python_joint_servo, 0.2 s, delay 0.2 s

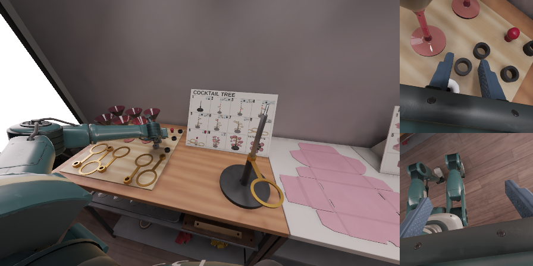R joints 145 72 -96 139 -43 106 -107, 215 -250 306, 0 0 -100, 0 -100 0, 110. L joints 78 69 -98 93 -148 60 90, 558 509 54, 56 49 -67, 66 -75 1, 38. Torso joints 330. Base. Head 25 34. Camera 109 38 496, 75 35 -56, 43 -90 0
right.servo_j([2.528, 1.255, -1.683, 2.422, -0.756, 1.850, -1.872])
right.gripper.move(0.110)
left.servo_j([1.357, 1.197, -1.712, 1.619, -2.576, 1.050, 1.572])
left.gripper.move(0.038)
torso.move(0.330)
base.move(0.000, 0.000, 0.000)
head.move(0.440, 0.600)

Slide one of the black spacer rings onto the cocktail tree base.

left.servo_j([1.298, 1.159, -1.719, 1.545, -2.614, 0.989, 1.614])
left.gripper.move(0.000)
